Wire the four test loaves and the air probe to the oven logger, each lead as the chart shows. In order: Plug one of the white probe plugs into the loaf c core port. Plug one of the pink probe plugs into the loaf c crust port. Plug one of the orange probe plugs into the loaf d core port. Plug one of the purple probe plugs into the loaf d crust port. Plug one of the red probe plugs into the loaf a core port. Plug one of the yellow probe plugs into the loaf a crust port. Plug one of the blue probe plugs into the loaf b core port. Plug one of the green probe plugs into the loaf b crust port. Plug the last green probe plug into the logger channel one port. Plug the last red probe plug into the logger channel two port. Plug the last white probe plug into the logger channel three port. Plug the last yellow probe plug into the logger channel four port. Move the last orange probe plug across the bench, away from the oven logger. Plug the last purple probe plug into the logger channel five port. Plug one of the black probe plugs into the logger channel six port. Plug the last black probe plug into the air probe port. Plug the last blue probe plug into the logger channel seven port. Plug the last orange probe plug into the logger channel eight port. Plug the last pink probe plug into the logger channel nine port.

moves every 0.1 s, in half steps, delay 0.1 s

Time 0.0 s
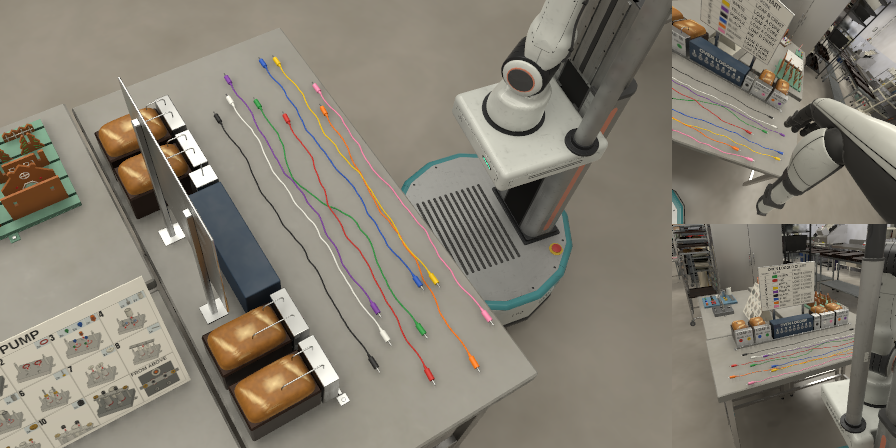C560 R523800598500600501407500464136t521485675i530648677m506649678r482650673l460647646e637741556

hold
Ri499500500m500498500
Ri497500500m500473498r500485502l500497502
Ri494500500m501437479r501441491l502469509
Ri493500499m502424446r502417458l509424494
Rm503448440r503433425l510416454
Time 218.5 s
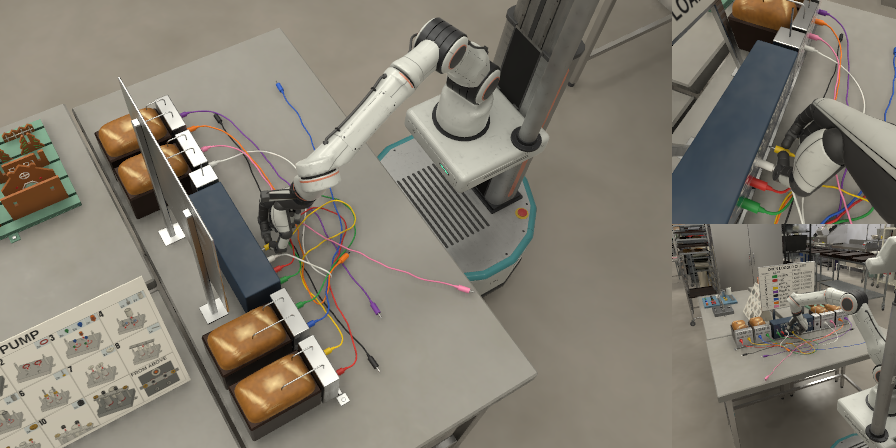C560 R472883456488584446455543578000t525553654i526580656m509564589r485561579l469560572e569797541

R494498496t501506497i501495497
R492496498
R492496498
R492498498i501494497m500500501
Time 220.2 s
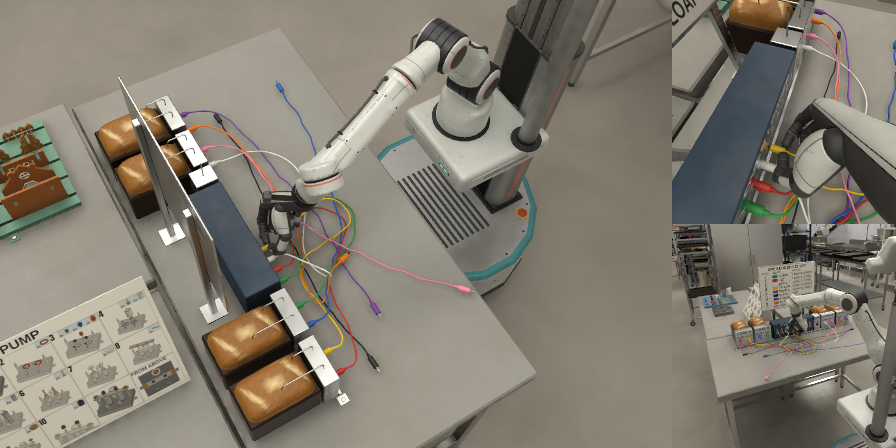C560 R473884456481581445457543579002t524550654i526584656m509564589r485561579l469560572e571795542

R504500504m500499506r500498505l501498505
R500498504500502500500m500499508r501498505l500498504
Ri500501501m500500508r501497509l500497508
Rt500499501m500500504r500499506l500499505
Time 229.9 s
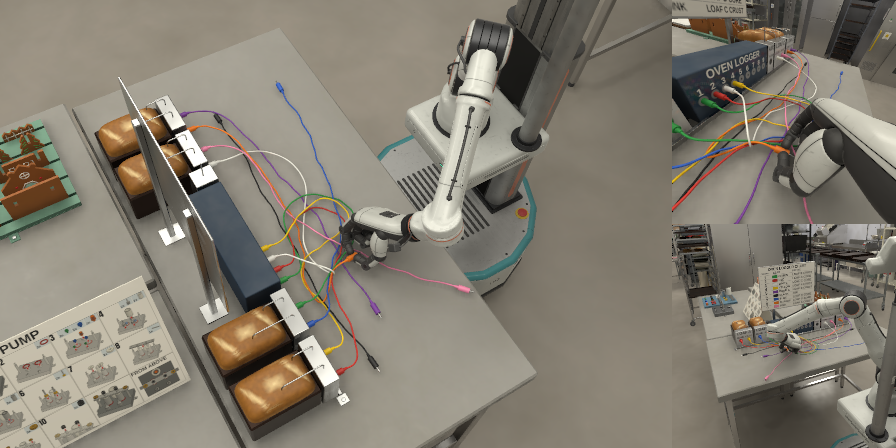C560 R524889456463590476446500584000t524553654i526579656m509562591r486558581l469559574e594790537

R524494524502526500500m500502498r499502498l500501498
R522494522502524500500
R512496514500516500500
Rr500502499
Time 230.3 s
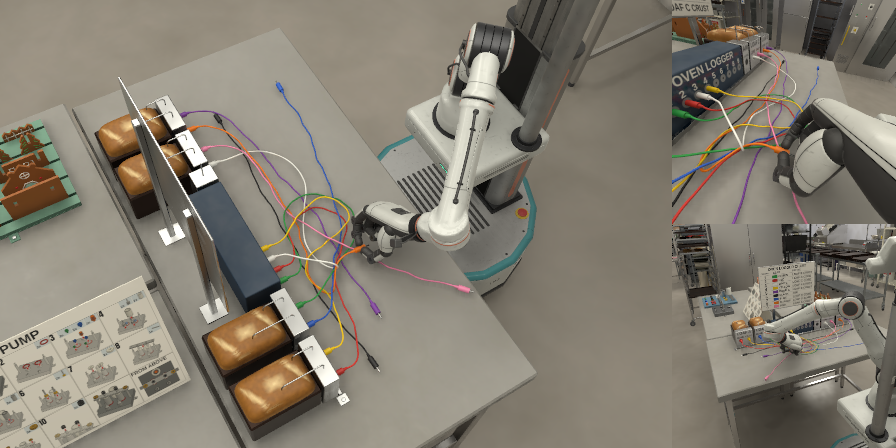C560 R528888459460590481458500591000t524553654i526579656m509564589r486559580l469559572e595792535

hold
hold
hold
hold
R510500512500514500500
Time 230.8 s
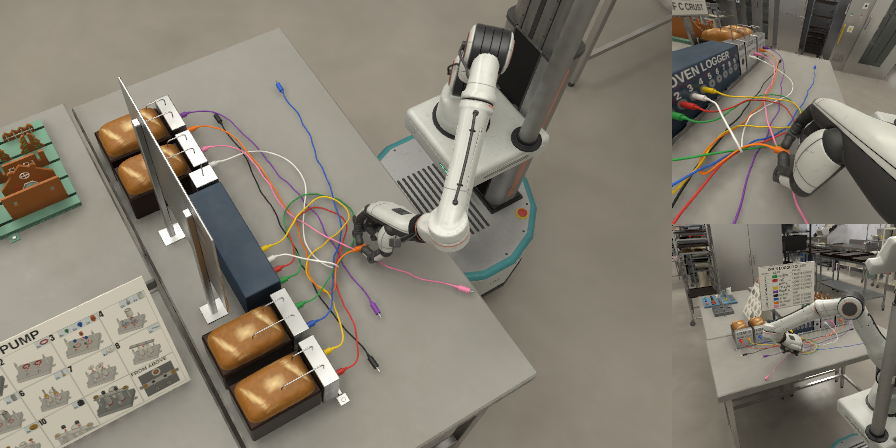C560 R528889459460590482458500591000t524553654i526579656m509564589r486561579l469559572e594792535

R518500520500528500500
R520500520500534500500
R518502518500534500500
R516502516500534500500
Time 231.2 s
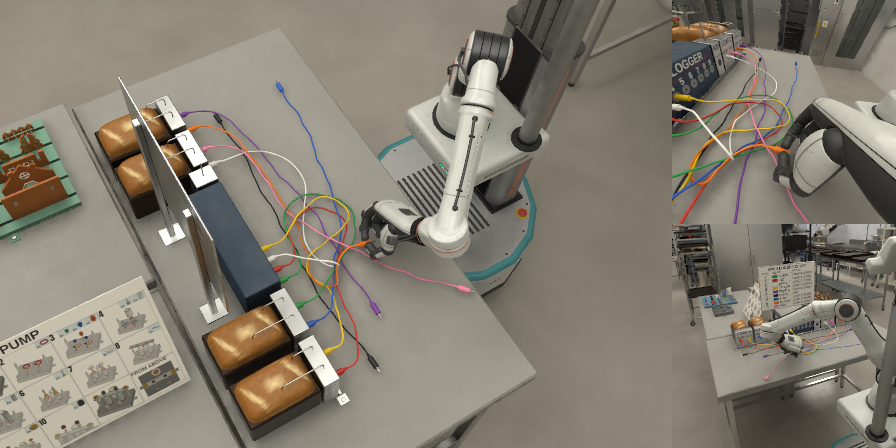C560 R531889463457590491480500598000t524553654i526579656m509564589r486561579l469559572e594795531

R514502516500536500500
R512500514500536498500
R510502514500536498500
R510502514500536500500
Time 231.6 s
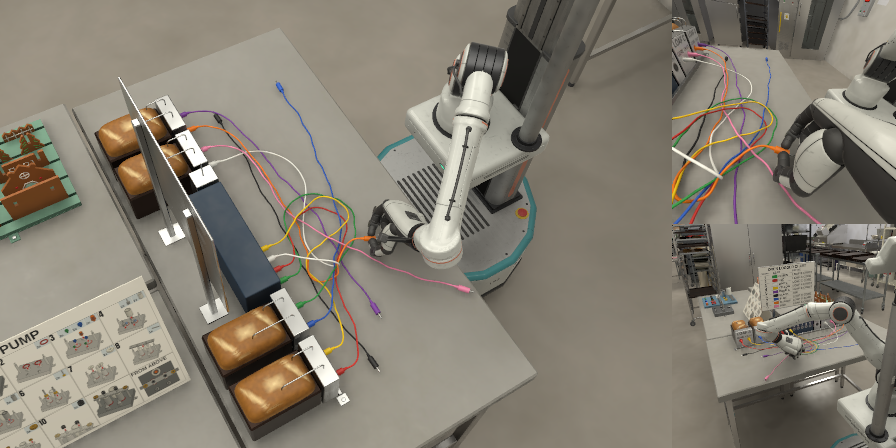C560 R535889467456590504511501599000t524553654i526579656m509564589r486561579l469559572e591799525

R512500514500534500500
R512500514500534500500
R512500512500534500500
R512502512500536498500
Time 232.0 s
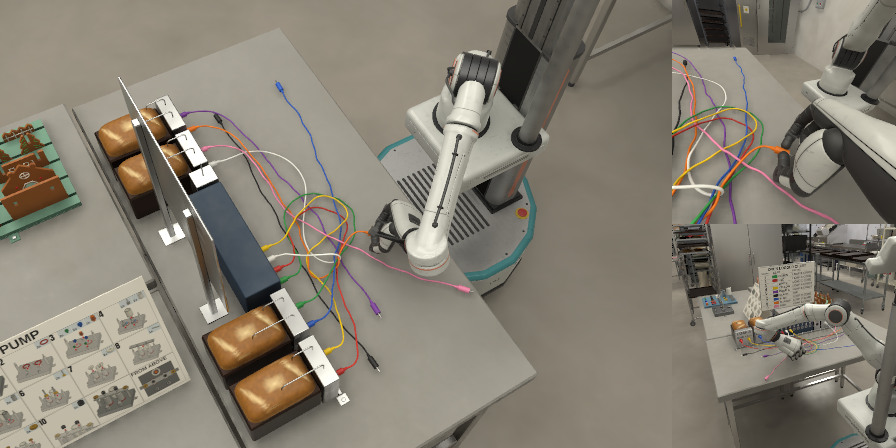C560 R537890470458590514533501594000t524553654i526579657m509564589r486561579l469559572e587803522

R512502514500536498500
R512502514500534500500
R516504512500534500500
R520506510500536500500
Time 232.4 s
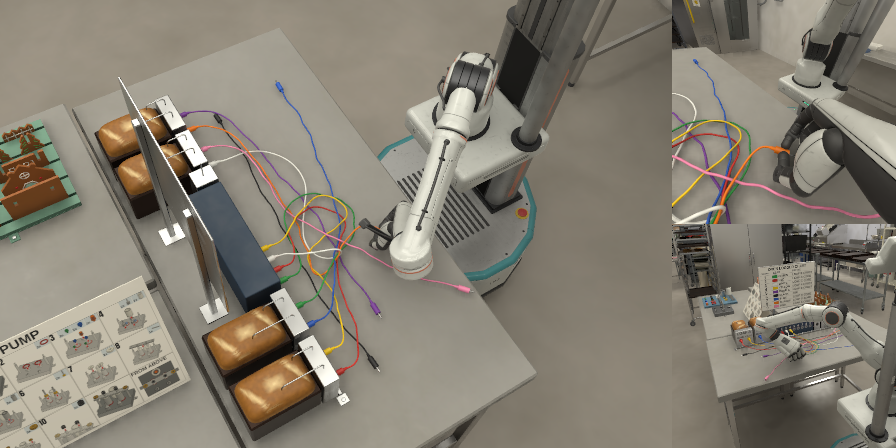C560 R540891473464590525557500582000t524553654i526579657m509564589r486561579l469559572e583807520

R522510506500534498500
R518518504498522498500
R510524504498510500500
R506514504500504500500
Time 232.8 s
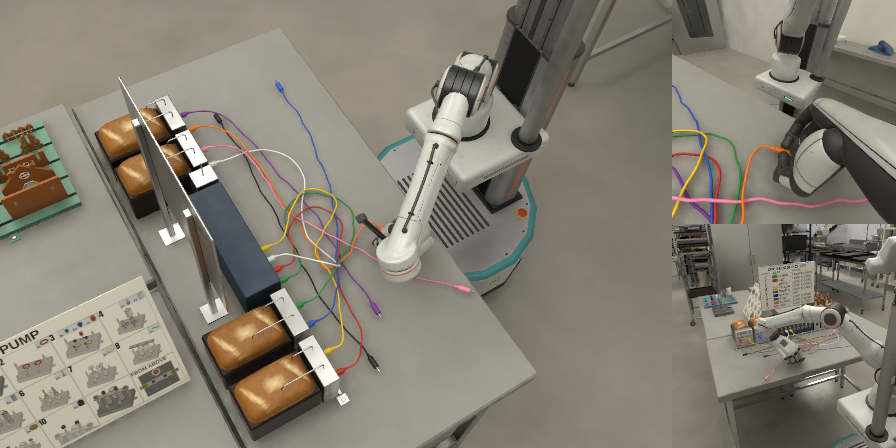C560 R544895474469590531571501570000t524553654i526579657m509564589r486561579l469559572e581809519

hold
hold
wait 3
Rt501507497i501492496
Rt500502499i500497499
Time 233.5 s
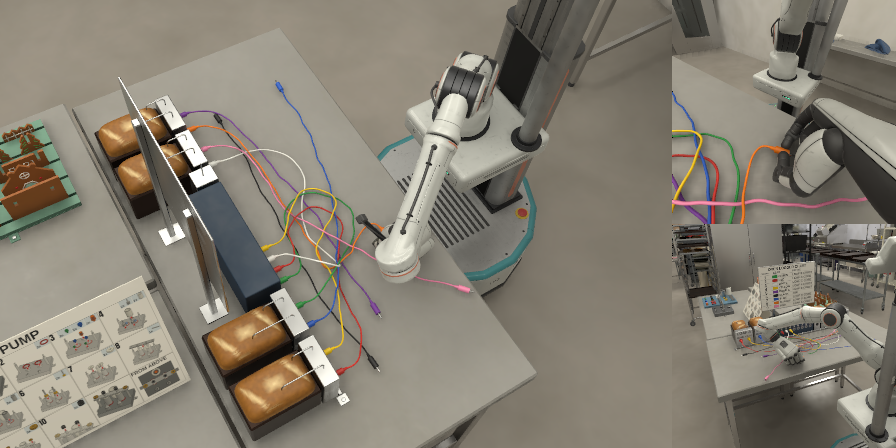C560 R545895474469590531572500570000t524553654i526579656m509564589r486561579l469559572e581809518

Rt500499500i500501500
R500502502t500499500
Rt500498500i500502500
Rt500498500i499503500
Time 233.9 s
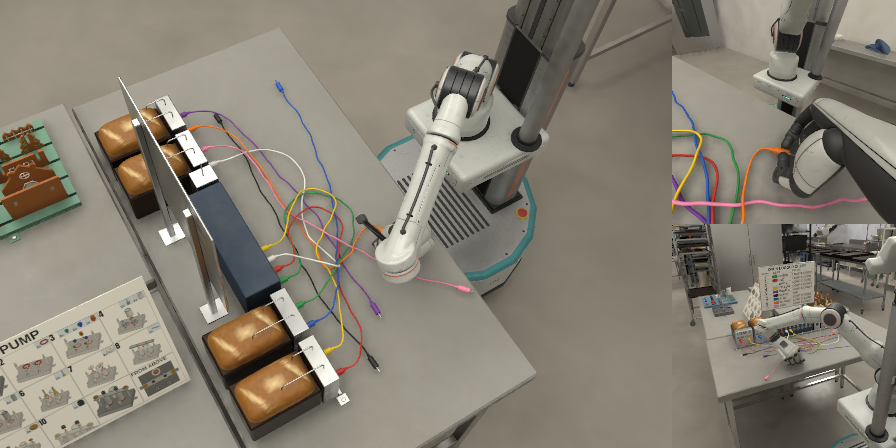C560 R545895473469590531572500570000t524551654i526580656m509564589r486561579l469559572e581809518

Rt500494501i499507500m500499502r500499502l500499502
Rt500492501i499508500m500499508r500496505
Rt500495500i499505500m500497510r500497508l501497507
Rt500497500m500499510r500499505l501499504
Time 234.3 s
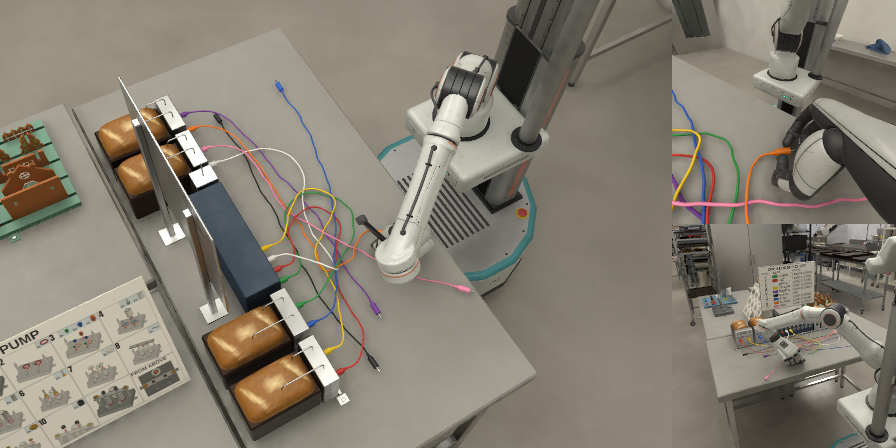C560 R545896474469590531571500570010t524544654i525588656m509563595r486558583l469558574e581809518

R500496502m499500507r500500503l501498508
R500482502t500501500m499500503r500500503
R500468502m500500503l501499505
R500464504i500499500r500500503
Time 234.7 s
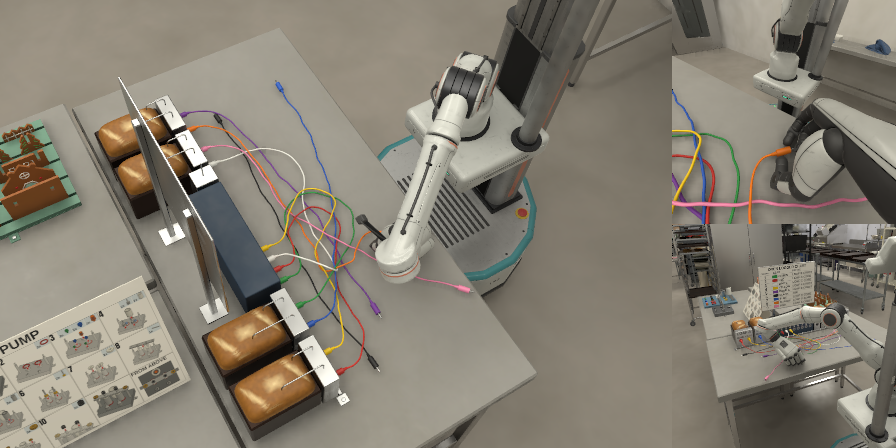C560 R544893473469590531571500570011t524543654i525589656m509561603r486557589l469555583e581808519

R500468504r500500503
R502480502r500500503
hold
hold
